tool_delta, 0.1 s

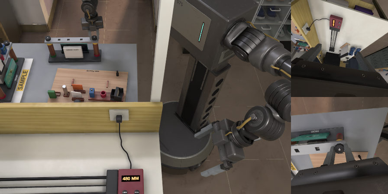R -243 1069 1174, 0 100 -1, 98 0 19, 29. L 198 757 346, -57 82 -3, 5 0 -100, 110. Base. Camera 1226, 3 81 59, 100 -4 0

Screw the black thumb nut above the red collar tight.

R500500500500500565490 L500500500 B500500500
